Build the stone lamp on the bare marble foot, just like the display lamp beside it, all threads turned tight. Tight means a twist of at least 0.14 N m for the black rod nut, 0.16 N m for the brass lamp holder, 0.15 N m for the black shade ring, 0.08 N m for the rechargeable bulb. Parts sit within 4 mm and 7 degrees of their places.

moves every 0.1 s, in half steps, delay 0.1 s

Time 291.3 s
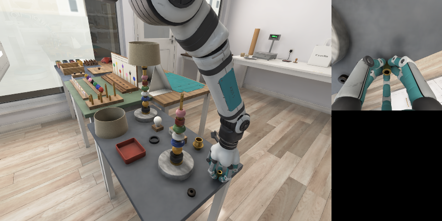C529 R556628358500600500572500431019t500483647i517495647m511515647r489514647l483495647e498488326

Rt500505500i494502500m497496500r504495500l505502500
Rt500502499i497501498m498498499r503497498l503501498
Rt500506496i491503494m495493495r506492494l509503494
Rt500510494i486504491m492488491r509487490l514505491
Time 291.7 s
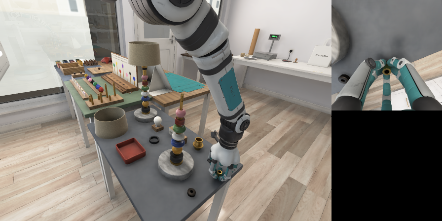C529 R556627358500600500572500431016t500485647i515495648m510514647r491513648l485495647e498487326

Rt500511493i484505490m491487490r510486489l515505490
Ri485505491m491488491r510487490l514505491
Rt500509495i487504492m492491493r508489492l511505493
Rt500507496i489503494m493493495r507491494l508504495
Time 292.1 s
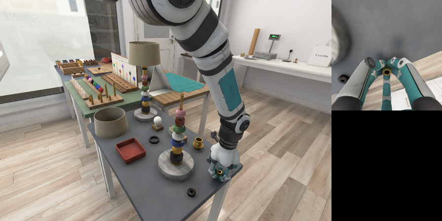C529 R556628358500600500572500431014t500486646i514496646m510512646r491512647l486495646e498488326

hold
hold
R499482499l509505495
R499464499
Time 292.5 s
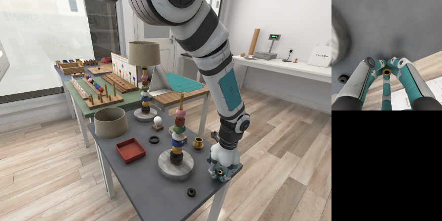C529 R556626358500600500572500431014t500486646i514496646m510513646r491512647l486495646e498486326

R496440502
R490422507500498500500
R481402518500494500500
R471392525500492500500t500508496i487503493m491491493r509488492l512505493
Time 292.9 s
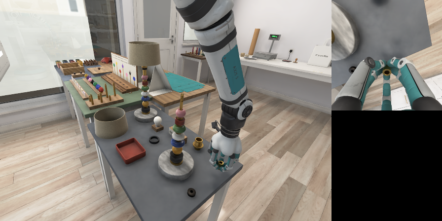C529 R554610360500600500574500433014t500486646i514496646m510513646r491512647l485495646e497469327

R468386528500492500500t500509495i486503492m490490492r509487491l513506492
R466386528499492501500t500510495i485504491m490489492r510486490l514506492
R466386528499492501500
R467386529500492503500
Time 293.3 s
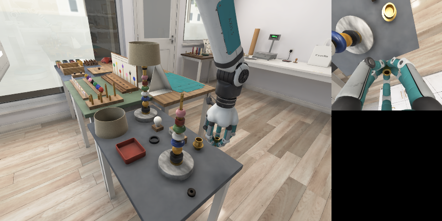C529 R547586366501600500578499437014t500486646i514496646m509513646r491512647l486495646e490447329

R468388528500492503500l513506492
R466388525500492500500
R458390521500492500500
R447392516499492501500
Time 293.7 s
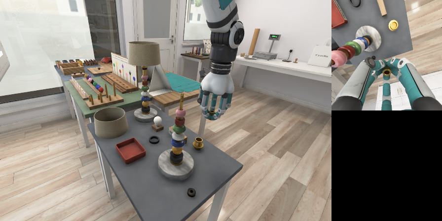C529 R539562372501600500582500442014t500486646i514496646m509513646r491512647l486495646e479429327

R435400505499490501500
R426408497501490501500
R423422489501492501500
R424436484499492501500
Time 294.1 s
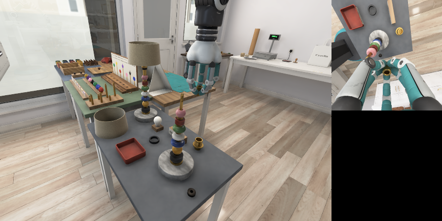C529 R524542373501600501585500448014t500486646i514496646m509513646r491512647l486495646e465412322

R439456484499494501500
R460472487499496501500i485503491r510487490l513507492
R481486491
R496496496501498501500
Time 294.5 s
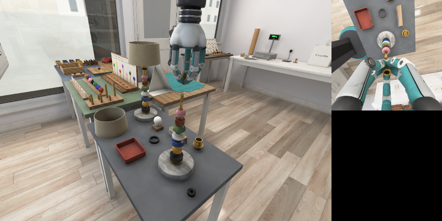C529 R514535371500600500587499451014t500486646i514496646m509513646r491512647l486495646e458406318

hold
R500498497
hold
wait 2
R498498496
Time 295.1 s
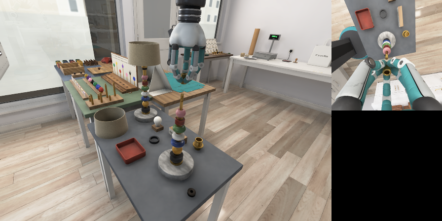C529 R514535370500600500587500451014t500486646i514496646m509513646r491512647l486495646e458406318

hold
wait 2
R498516496
R498534496
R498536496
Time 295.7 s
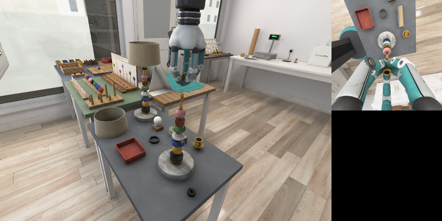C529 R514538370500600500587500451014t500486646i514496646m509513646r491512647l486495646e458406318

R498528496t500508495i488502493m490492493r509488492l510507493
R498520496t500507497i490501495m492493495r507490494l508506495
R500516497
R500508497r508490493
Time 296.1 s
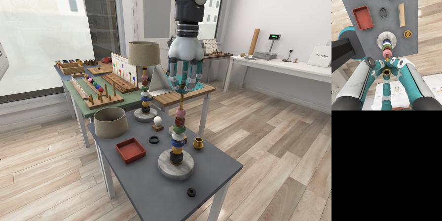C529 R514544370500600500587500451014t500486646i514496646m509513646r491512647l485496646e461409321

Rt500507496
hold
hold
R500512497
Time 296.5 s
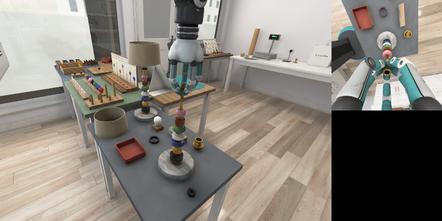C529 R514545370500600500587500451014t500486646i514495646m509513646r491513647l485496646e461410321

R499524499
R499530499
R500524497
R498514496
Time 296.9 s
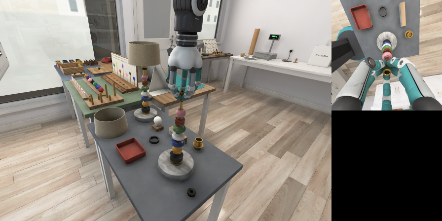C529 R514550370500600500587500451014t500486646i514495646m509513646r491513647l485496646e463412323

hold
hold
hold
R500514497
R500532497
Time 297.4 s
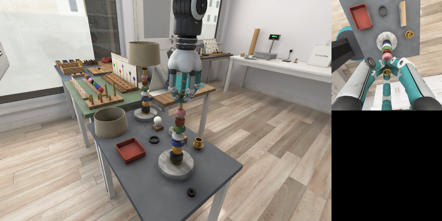C529 R514552370500600500587500451014t500486646i514495646m509513646r491513647l485496646e464413324

R500532497
R500522497t500508496i489502494m490491493r508488492l510505494
Rt500507496i490502495m491492494r507489493l509504495
R500500497
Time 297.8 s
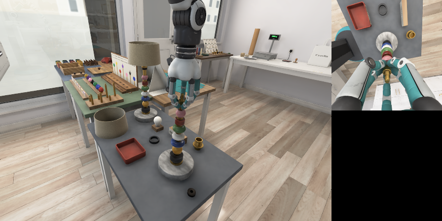C529 R514558370500600500587500451014t500486646i514496646m509513646r491513647l485496646e467416326

hold
hold
Rt500503498i495501497m496496497r504494496l505503497
Rt500500501i499500500m500499500r501500500l500501500
R497498497t500499500i501500500m500501500r500501500l499500500
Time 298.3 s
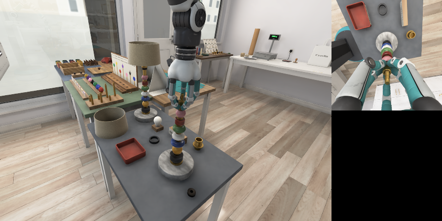C529 R514558370500600500587500451015t500485646i514496646m509513646r490512647l485495646e467416326

Rm500501500r500501500
R500498497t500499499i501500499m500501499r499500499l499500499
Ri501499499r499500499
Rt500495500i505498500m503504500r497504500l496499500
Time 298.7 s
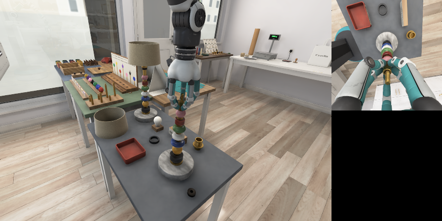C529 R514558370500600500587500451019t500484646i516495647m510515647r489514647l484495646e467416326

Rt500492500i507497500m504506500r496506500l493498500
Rm504505500l494498501
Rm502502500
hold
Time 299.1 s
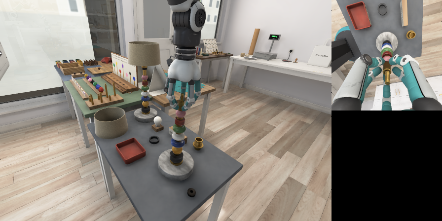C529 R514558370500600500587500451031t500477646i522493646m514519646r486519647l478493646e467416326

hold
R500488497
R498466496
R498444496
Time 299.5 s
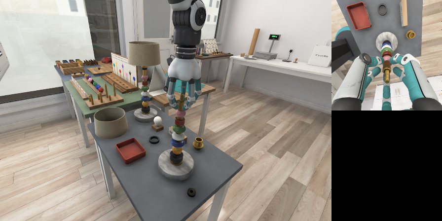C529 R514557370500600500587500451033t500476646i523493646m514520646r485520647l477493647e466416326

R498430496
R498434496
R500448497
R501468499
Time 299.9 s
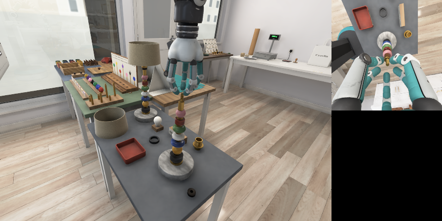C529 R514543370500600500587500451033t500476646i523493646m514520646r485520647l477493647e461409321

hold
R500496497
hold
hold
R504498484500488500500t500497500i502499500m502502500r499502500l497499500
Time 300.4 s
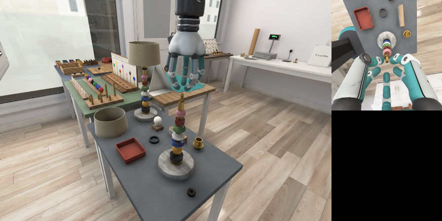C529 R514540370500600500587500451033t500476646i523493646m514520646r485520647l477493647e459408319

R509498473500472500500
R515496457500454500500m501502500
R521496448500442500500
R523502443500434500500i501500500
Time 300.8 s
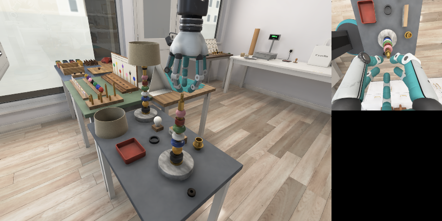C529 R516540365500600500595500470037t500473646i525492646m516522646r484521647l475492647e460407317

R523514440500432500500
R522534441500434500500
R521554445500438500500
R518576454499448499500
